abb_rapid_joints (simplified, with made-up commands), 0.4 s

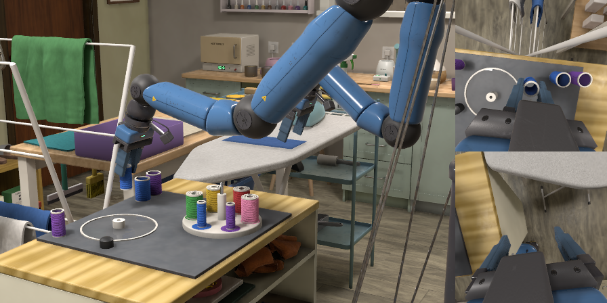R joints 17 2 123 6 -105 -14, 474 -312 143, 35 -1 -94, -1 -100 0, 94. L joints -6 37 66 -1 -82 1, 719 149 119, 35 -3 -94, -9 -100 0, 31. Torso joints 782. Base. Camera -384 1543 604, 48 -84 -24, -87 -50 -1
T_ROB_R: MoveAbsJ [16.8,1.7,122.6,5.6,-104.8,-13.8], v10, fine, tool0;
T_ROB_R: g_MoveTo 94.0;
T_ROB_L: MoveAbsJ [-6.2,36.7,65.7,-0.6,-82.1,1.1], v10, fine, tool0;
T_ROB_L: g_MoveTo 30.9;
Set_torso [781.6];
Set_base [0.0,0.0,0.0];

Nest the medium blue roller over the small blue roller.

T_ROB_L: MoveAbsJ [-5.4,22.9,94.9,-0.4,-97.6,0.3], v300, fine, tool0;
T_ROB_L: g_MoveTo 28.0;
Set_base [-0.2,0.0,0.0];
